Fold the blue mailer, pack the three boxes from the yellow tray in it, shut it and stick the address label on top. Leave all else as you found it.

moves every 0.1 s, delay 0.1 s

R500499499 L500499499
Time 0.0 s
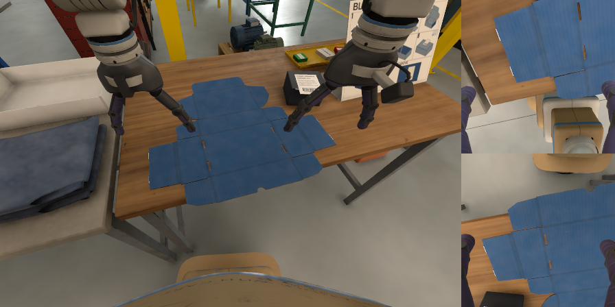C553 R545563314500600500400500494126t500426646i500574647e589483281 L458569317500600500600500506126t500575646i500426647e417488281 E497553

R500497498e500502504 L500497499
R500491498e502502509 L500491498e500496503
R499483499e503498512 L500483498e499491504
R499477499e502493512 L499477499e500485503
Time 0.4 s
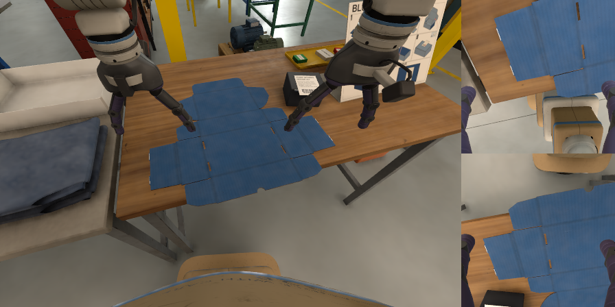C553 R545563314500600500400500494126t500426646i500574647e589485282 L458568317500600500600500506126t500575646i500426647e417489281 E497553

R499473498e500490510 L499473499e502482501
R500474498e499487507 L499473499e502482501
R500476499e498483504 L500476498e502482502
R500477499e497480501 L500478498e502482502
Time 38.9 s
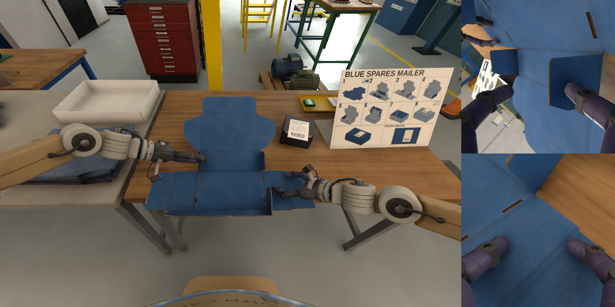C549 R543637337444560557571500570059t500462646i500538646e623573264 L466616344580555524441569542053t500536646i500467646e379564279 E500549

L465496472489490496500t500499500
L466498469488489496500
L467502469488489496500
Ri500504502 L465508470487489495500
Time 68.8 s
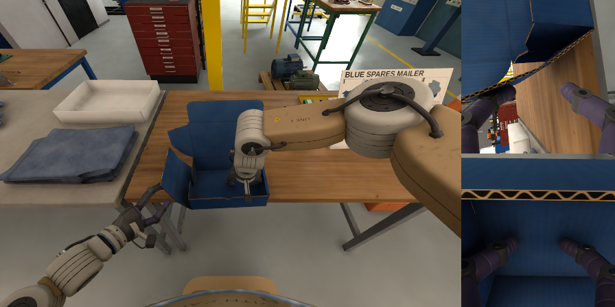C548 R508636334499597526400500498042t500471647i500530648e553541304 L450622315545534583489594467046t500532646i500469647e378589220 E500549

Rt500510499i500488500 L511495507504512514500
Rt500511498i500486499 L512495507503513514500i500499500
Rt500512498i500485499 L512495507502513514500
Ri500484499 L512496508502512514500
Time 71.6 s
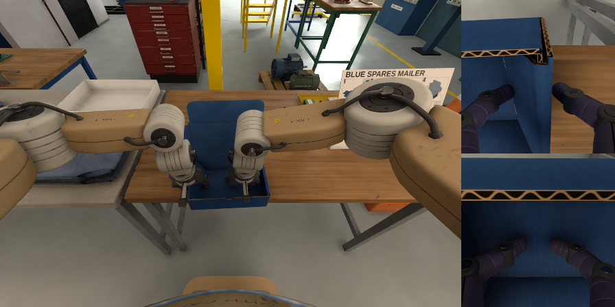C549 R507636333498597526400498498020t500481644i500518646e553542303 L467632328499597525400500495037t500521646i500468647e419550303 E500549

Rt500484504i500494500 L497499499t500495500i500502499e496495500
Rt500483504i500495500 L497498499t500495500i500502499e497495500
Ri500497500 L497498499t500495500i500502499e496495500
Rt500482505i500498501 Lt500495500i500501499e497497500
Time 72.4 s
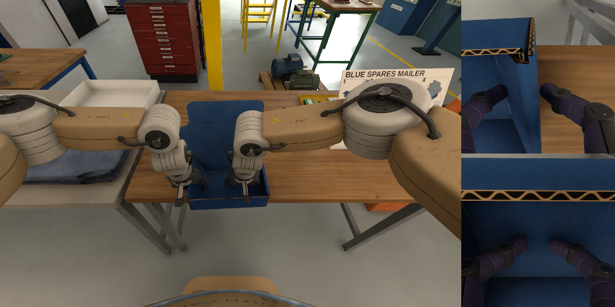C549 R507637333498597526400499498020t500481644i500518646e553542303 L465632328499597525400500495032t500509646i500461647e418547303 E500549

Ri500502502 Lt500493496i500515498
Rt500478505i500503502 Lt500482489i500534491
Ri500504502 Lt500473481i500549480
Rt500477504i500505502 Li500541483
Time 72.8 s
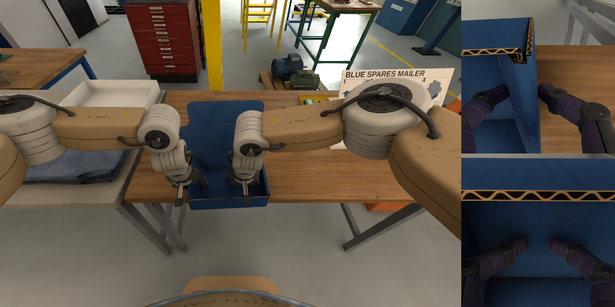C549 R507637333498597526400499498021t500481644i500519646e553542303 L465632328499597525400500495021t500505644i500468646e418547303 E500549

Rt500480504i500505502 Lt500472482i500541482
Rt500483504i500506502 Li500539483
Rt500488504 Lt500473483i500535484
Rt500491503i500508502 Lt500474484i500532485
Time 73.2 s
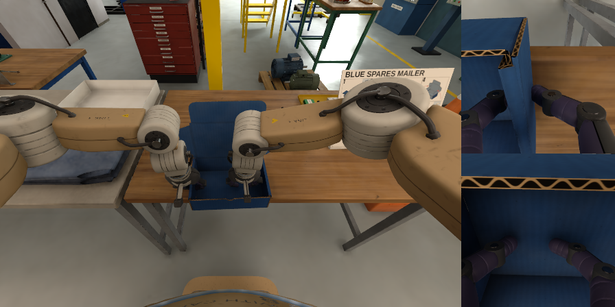C549 R508636334501597526400502498033t500469646i500519646e552541302 L465632328499597525400500495003t500498642i500479643e418547303 E500549

Rt500494503i500508503
Rt500496503i500509503 L502497500t500478486i500531486
Rt500497502 L503498500t500483490i500523491
Rt500498502i500509503 L503500500t500488493i500517495e502495501
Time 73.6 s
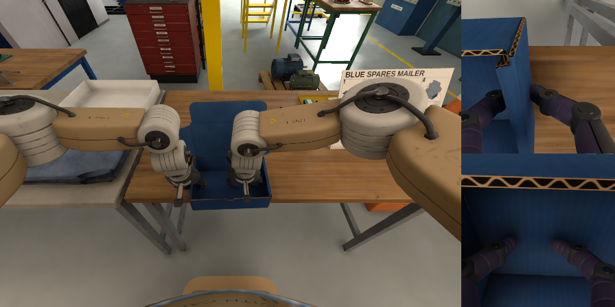C549 R508636334502596526400503498034t500470647i500521646e551541303 L465632328499597525400500495003t500497644i500478644e418547303 E500549

Rt500499501i500509502 Lt500490494i500513496e501494501
Rt500500501i500510502 L502502500t500492496i500510498
Rt500501501 L502503500t500493496i500507498e504495501
Rt500502501 L502503500t500494497i500506499e503495501
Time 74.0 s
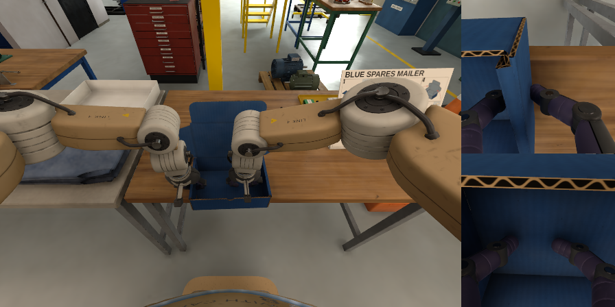C549 R509636334502596526400502498034t500472647i500522646e551541303 L465632329499597525400500495004t500498644i500477645e418546303 E500549

Rt500503501i500509503 L502504500t500495498i500505499e505495501
Rt500503501i500509503 L502504500i500504499
Rt500504500 Lt500495498
Rt500504500 L502503499t500495498i500503499
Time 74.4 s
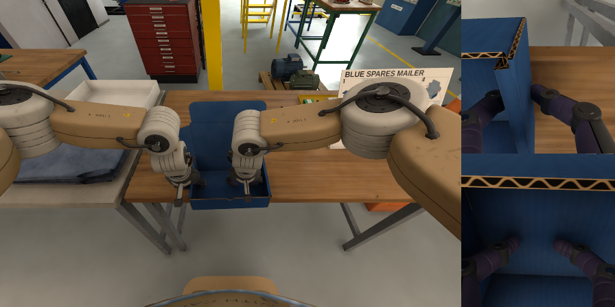C549 R509636334502597526400502498033t500473647i500523646e551541303 L464633329499597525400500495005t500498644i500477645e418543304 E500549

Rt500505500 Lt500496498
Rt500506500 Li500503500
hold
Rt500507500 Li500502500
R499510497t500507499 L502501499t500492496i500507498
R499494497499500502500t500508499i500508504 L501499499t500483490i500521492
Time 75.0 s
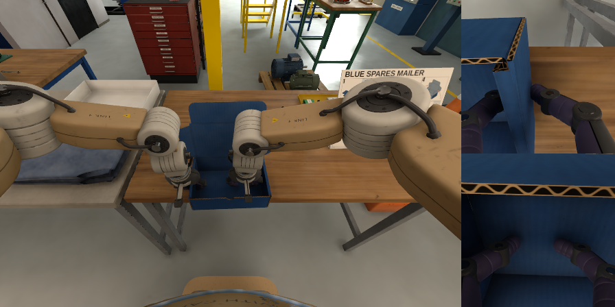C549 R509636334501597526400502498033t500473647i500524646e552541303 L464633329499597525400500495006t500498644i500476645e418543304 E500549

R499475497 L500498499t500475481i500535482
R501457499501500500500t500501500i500503502 L499498498t500475482i500537482
R502452496t500497500i500494498 Li500539480
R504458491t500496500i500492497e504468498
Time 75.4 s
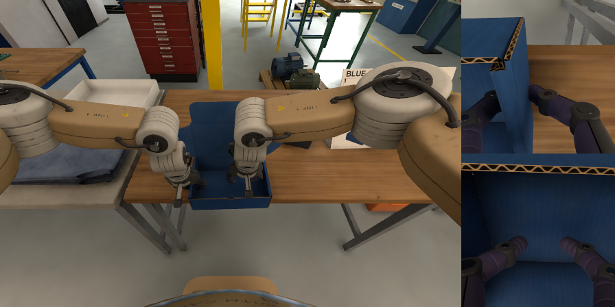C549 R508624332501597526400501498034t500480646i500531650e555532302 L464633328499597525400500495003t500496643i500476645e418542302 E500549

R507464484500500499500e505465496 L500498499t500479485i500536483
R511475473e509471496 L498498504500497501500t500484490i500528489
R515483462e511476496 L495498509500493501500t500489494i500519494
R518487456e510475494 L495499509500489500500t500491495i500516495e505495500
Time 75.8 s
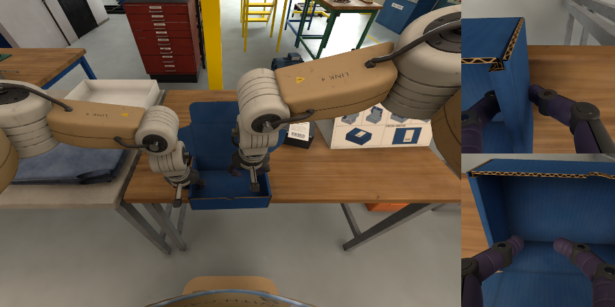C549 R512611324501596527400502498030t500477646i500524647e559518301 L463632329498597525400500492003t500496643i500476645e418542303 E500549

R517490459e507477493 L495499507500487500500t500487492i500521493e508492500
R511494472e503486496 L497498506501486500500t500484490i500525490e509495502
L498498504500485500500t500481488i500530488e510500501
L499499503500486500500t500482489i500528489e511499501
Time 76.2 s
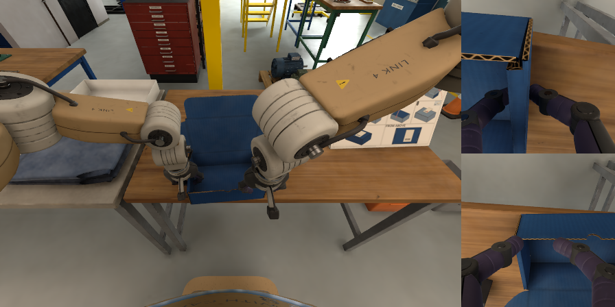C549 R517607311501596527400502498030t500477646i500523647e560512299 L461632332494597524403500476004t500496644i500476645e420540303 E500549

L500500501500486500500t500489493i500520493e512497501
L502499501500486500500t500489494i500519494
R501499498 L503498500500486500500t500486491i500524491
L504498500500486500500t500483489i500528489e517498501
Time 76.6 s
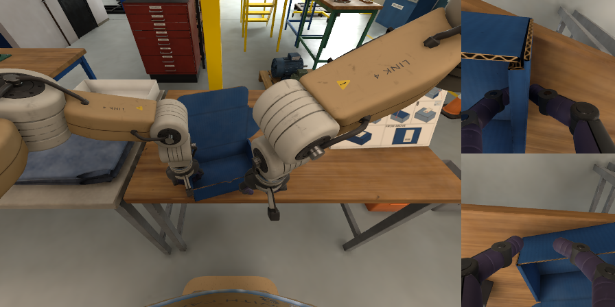C549 R517608311502597526400502498030t500477646i500523647e560512299 L461633334489597522412500453004t500497644i500476645e426540303 E500549

L504499500501486501500t500480486i500532486e519495500
L505499500501486500500e517498500
L505499500500487500500t500485490i500525490
L502499500500491500500t500495497i500509498
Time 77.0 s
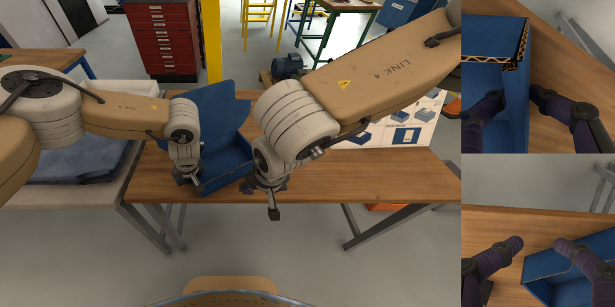C549 R517608311502597526400502498030t500477646i500523647e560512299 L463633334484597520423500436003t500496644i500476645e432538303 E500549

L501498499t500501500i500499500
Lt500503500i500497500
Lt500505500i500495500
Lt500521501i500493501
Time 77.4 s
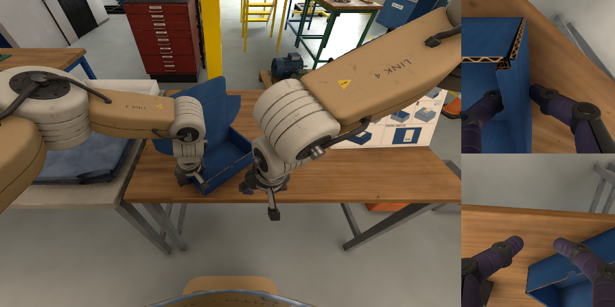C549 R517608311502597526400502498030t500477646i500523647e560512299 L463632334483597518427500432009t500499644i500474646e433538303 E500549

Lt500522501
Lt500517501i500499501
Li500504500
Lt500501501i500508500
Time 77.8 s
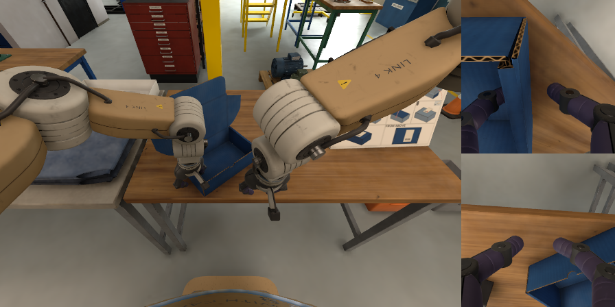C549 R517608311502597526400502498030t500477646i500523647e560512299 L463632334483597519427500432035t500520645i500469646e433538303 E500549

L500496499i500510500
L500482499i500508500e501484500
L500466499e502466498
L500458498e502460496
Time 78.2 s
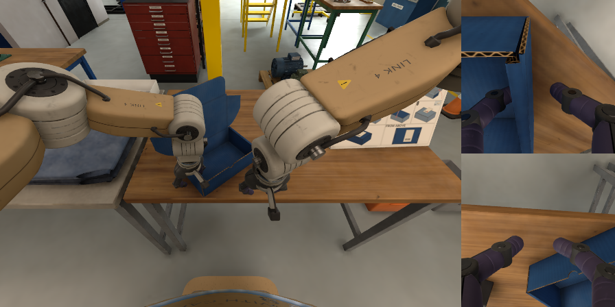C549 R517608311502597526400502498030t500477646i500523647e560512299 L463627334483597519427500432026t500520646i500478647e433531303 E500549

L500460498e502462494
L499474499e503478496
Le502493498
hold
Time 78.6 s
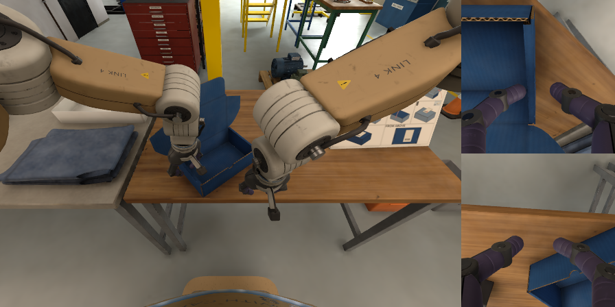C549 R517608311502597526400502498030t500477646i500523647e560512299 L463615335483597519427500432024t500520646i500480646e433520301 E500549

hold
hold
hold
R500498498 L501499498
hold
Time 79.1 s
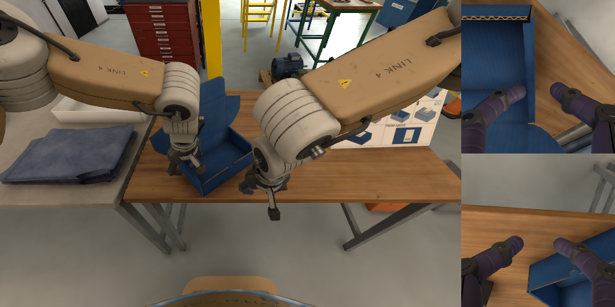C549 R517607310502597526400502498030t500477646i500523647e560511299 L463614334483597519427500432024t500520646i500480646e434520301 E500549

L500498498
hold
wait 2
R500497498 L500497499e500505502
R500492498e503504504 L500492499e497505503
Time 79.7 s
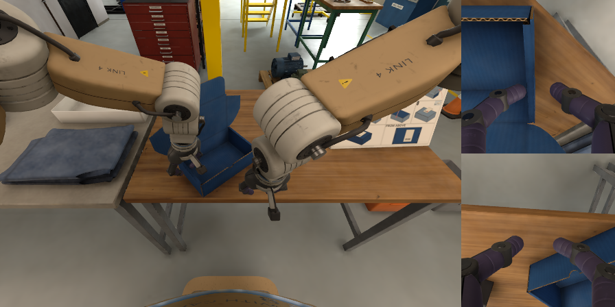C549 R517607310502597526400502498030t500477646i500523647e560511299 L463614334483597519427500432024t500520646i500480646e433520301 E500549

R499484499e506503506 L500484499e495501503
R500478499e506498505 L500478499e496497502
R500474499e505492504 L500473498e497493502
R500474498e504490503 L500474498e498490501
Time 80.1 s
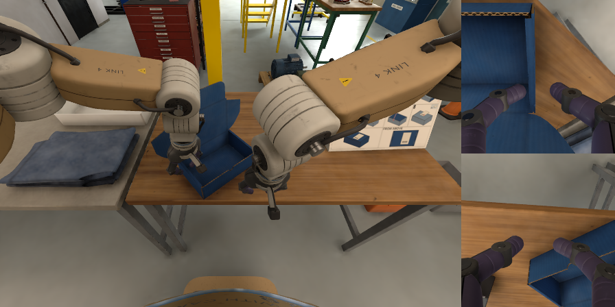C549 R517606311502597526400502498030t500477646i500523647e562516301 L464613335483597518427500432024t500520646i500480646e431525303 E500549

R500476499e502488502 L500476498e500487501
R500478499e502488502 L500478499e502483500
R500480498e502488502 L500480499e502482500
R501478499e501486501 L500478498e502481500
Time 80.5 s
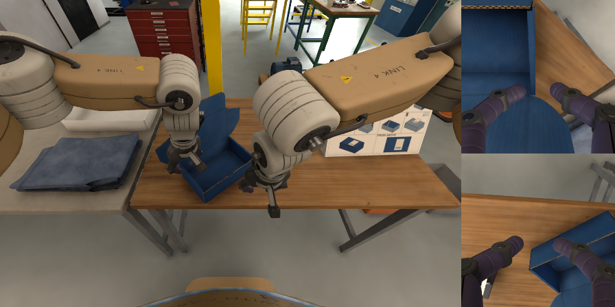C549 R517606311501597526400502498030t500477646i500523647e563520302 L463613335483597519427500432024t500520646i500480646e430527303 E500549

R500478499e501483501 L500478498e502480500
R500478499e500481500 L500479499e502480500
R500482498e500483501 L500482499e502482500
R500488498e500488501 L500487498e502487500
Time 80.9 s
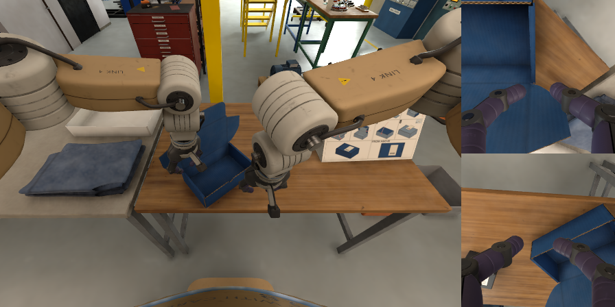C549 R517606311502597526400502498030t500477646i500523647e563521302 L463614335483597518427500432024t500520646i500480646e430528303 E500549

hold
hold
hold
hold
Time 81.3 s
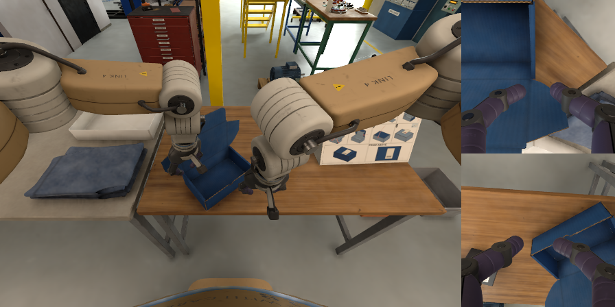C549 R517608311502597526400502498030t500477646i500523647e563523303 L463615335483597518427500432024t500520646i500480646e431530303 E500549

hold
B500499501
B500496506
B499492514
B499487522
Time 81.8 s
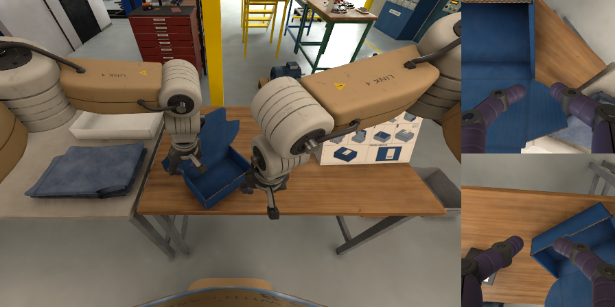C549 R517608311502597526400502498030t500477646i500523647e563523303 L464615335483597518427500432024t500520646i500480646e431530303 E500549

B499482529
B499478537
B498473545
B498469552
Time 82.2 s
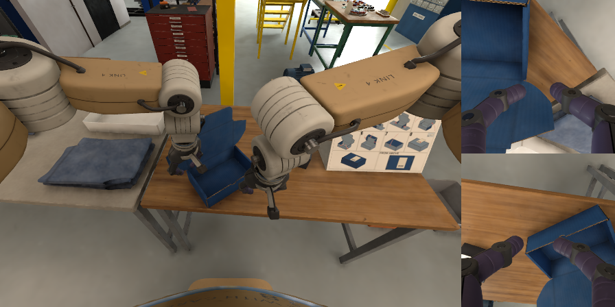C549 R517608311502597526400502498030t500477646i500523647e563523304 L464615335483597519427500432024t500520646i500480646e431530302 E500549

B498466558
B499462564
L501499499 B499459569
B498457572
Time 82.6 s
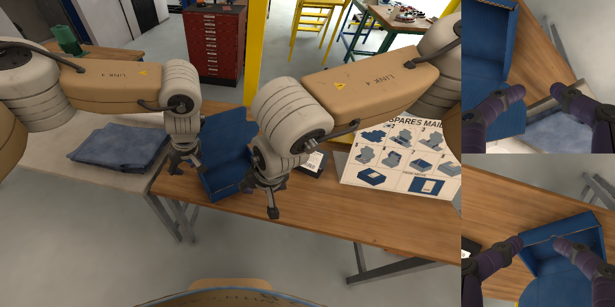C549 R517608311502597526400502498030t500477646i500523647e563523304 L464615335483597519427500432024t500520646i500480646e431530302 E500549

B498453578
B499451581
B499452580
B499451582
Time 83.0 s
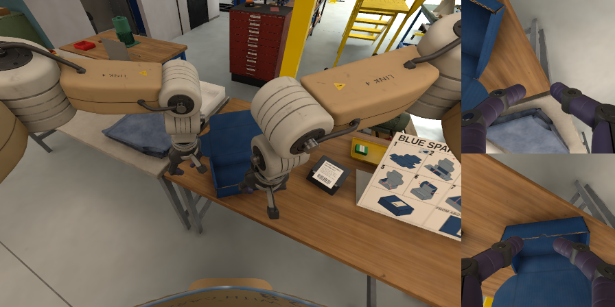C549 R517608311502597526400502498030t500477646i500523647e563523303 L464615335483597519427500432024t500520646i500480646e431530304 E500549

B499450584
B499450584
B499450583
B499451581
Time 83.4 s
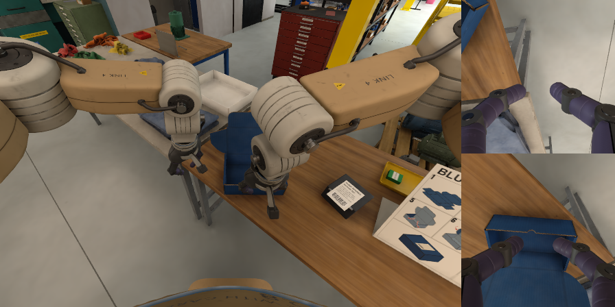C549 R517608312502597526400502498030t500477646i500523647e564523305 L464615335483597519427500432024t500520646i500480646e431530301 E500549

B499455576
B498456574
B498458570
B499461565
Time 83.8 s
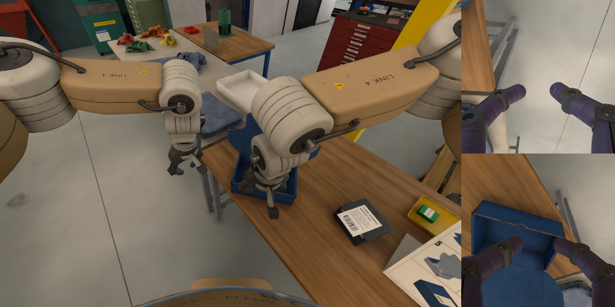C549 R517608312502597526400502498030t500477646i500523647e563523303 L463615335483597518427500432024t500520646i500480646e430530303 E500549

B499465559
B498470550
B498473546
B499477539
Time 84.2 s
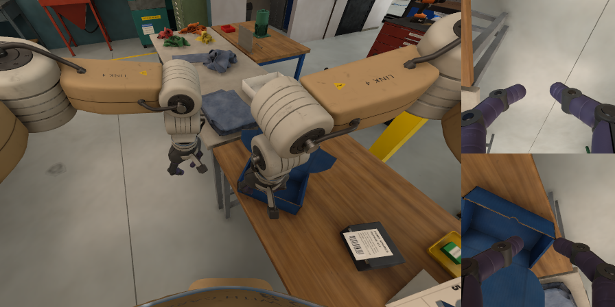C549 R517608311502597526400502498030t500477646i500523647e563523303 L463615335483597518427500432024t500520646i500480646e430530302 E500549

B499482530
B499487522
B499491514
hold
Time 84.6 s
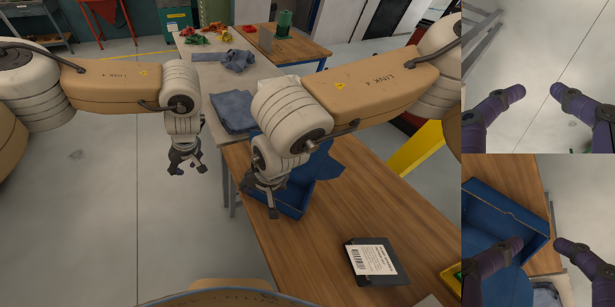C549 R517608311501597526400502498030t500477646i500523647e563523303 L463615335483597519427500432024t500520646i500480646e430530303 E500549

hold
hold
hold
hold
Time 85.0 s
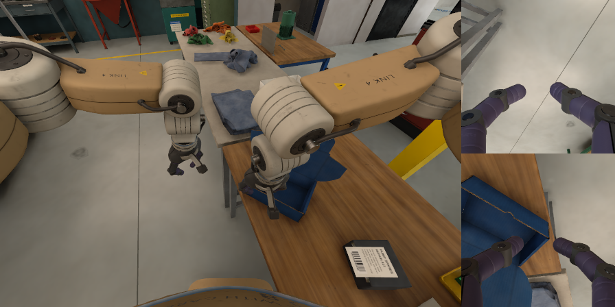C549 R517608311502597526400502498030t500477646i500523647e563523303 L464615335483597519427500432024t500520646i500480646e431530303 E500549

hold
E494500
E475502
E446505
E412508
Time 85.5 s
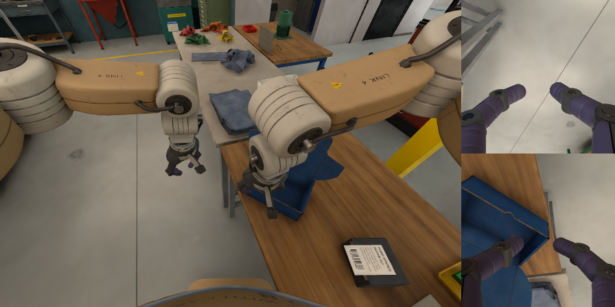C549 R513608312500597526400502493030t500477646i500523647e559523306 L458615333482597518430500428024t500520646i500480646e427530300 E497549

E382511
E363512
E353513
E356513
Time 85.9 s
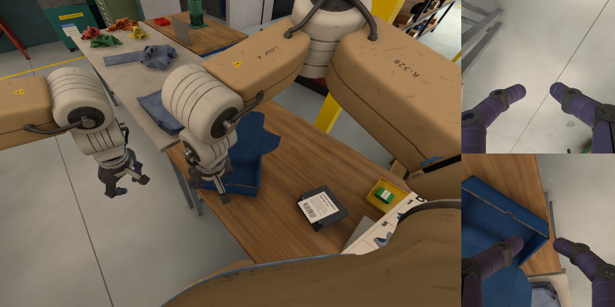C552 R471607310488597523416502446030t500477646i500523647e515522327 L413614302476597507473500404024t500520646i500480646e402529258 E468552

E371512
E395510
E430506
hold
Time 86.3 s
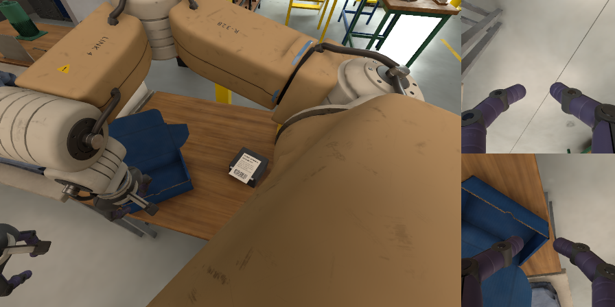C554 R435606286478597513456502410030t500477646i500523647e463521322 L389613249476597493526500404024t500520646i500480646e402528205 E437554

hold
hold
hold
hold
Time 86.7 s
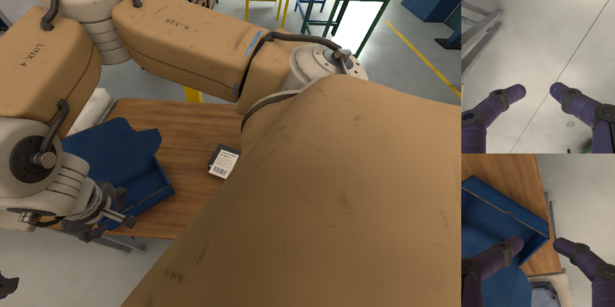C555 R430606280477597511464502407030t500477646i500523647e456521319 L388613240476597491535500406024t500520646i500480646e404528197 E432555

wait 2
R507504521497506501500t500488500i500511500e510494522
R513509543495511501500t500476500i500523500e521487542
R517511553494513501500t500471500i500529500e528488549
R517510552493514501500e533497551
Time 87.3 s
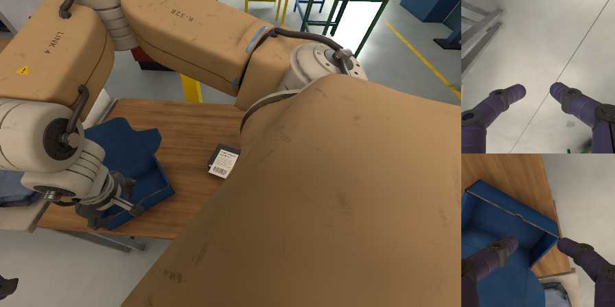C555 R433609292477597509455498411059t500461647i500537647e463517333 L388613240476597491535500406024t500520646i500480646e405528197 E432555

R517510552493514501500e538507552
R516510550494513501500i500505499e542516550
R516511550494513501500e547521546
R517511550494514500500
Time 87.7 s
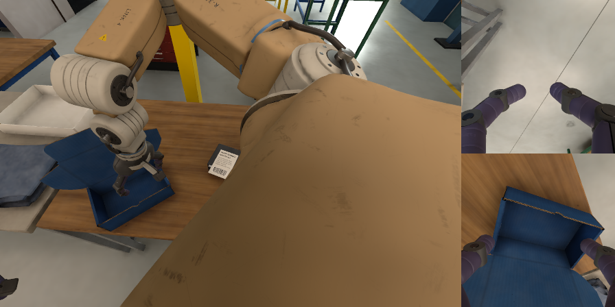C555 R439614314476597504438488423091t500446646i500553647e481523354 L388613240476597491535500406024t500520646i500480646e404528197 E432555

R520512548495513499500
R525513544498512498500
R530513539500511496500
R534514536501510494500
